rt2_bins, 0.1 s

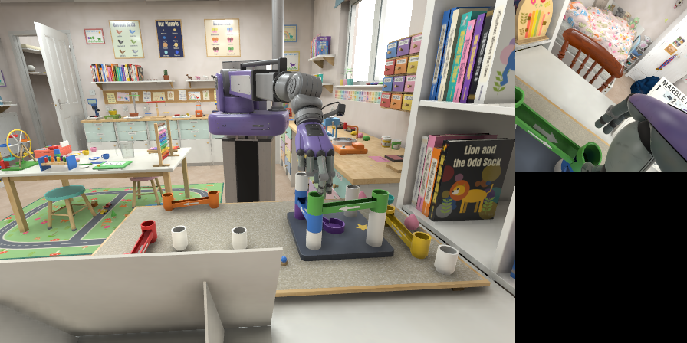R 673 350 207, -1 3 -100, 98 21 -1, 50, tips 15 15 122, 24 80 123, 7 80 123, -9 31 78, -18 31 69. Base. Camera 1247 318 415, -94 -18 -30, -18 98 -2

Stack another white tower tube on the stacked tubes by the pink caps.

0 131 110 123 127 128 128 119 128 128 128 128 128 128 128 128 128 128 128 128 128 128 128 128 128 128
